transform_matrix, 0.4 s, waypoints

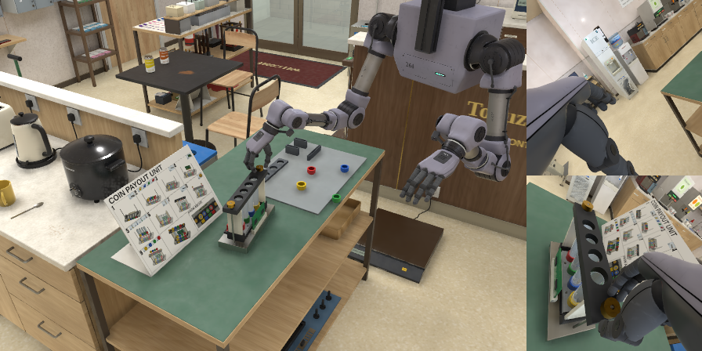R 561 -322 202, -2 -1 -100, 99 -14 -1, 36, tips 15 21 124, 23 72 125, 5 72 125, -11 40 66, -27 37 59. L 470 294 367, 33 -4 -94, -94 -3 -33, 96, tips 15 12 123, 26 -105 124, 5 -106 125, -16 -106 122, -40 -102 103. Base. Camera 1446 896 1116, -50 -68 -53, -79 61 -3
right matrix: 0.138 0.990 -0.016 0.561 0.990 -0.138 -0.013 -0.322 -0.015 -0.014 -1.000 0.202; gripper: 0.036; thumb: 0.015 0.021 0.124; index: 0.023 0.072 0.125; middle: 0.005 0.072 0.125; ring: -0.011 0.040 0.066; little: -0.027 0.037 0.059
left matrix: 0.012 -0.942 0.335 0.470 -0.999 -0.026 -0.036 0.294 0.042 -0.334 -0.942 0.367; gripper: 0.096; thumb: 0.015 0.012 0.123; index: 0.026 -0.105 0.124; middle: 0.005 -0.106 0.125; ring: -0.016 -0.106 0.122; little: -0.040 -0.102 0.103
base: 0.000 0.000 0.000

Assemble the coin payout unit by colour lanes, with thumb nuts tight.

right matrix: -0.689 0.725 -0.005 0.562 0.725 0.689 -0.004 -0.322 0.001 -0.007 -1.000 0.203; middle: 0.005 0.073 0.125; ring: -0.012 0.040 0.065; little: -0.027 0.038 0.059
left matrix: 0.013 -0.942 0.335 0.470 -0.999 -0.026 -0.034 0.293 0.041 -0.335 -0.941 0.367
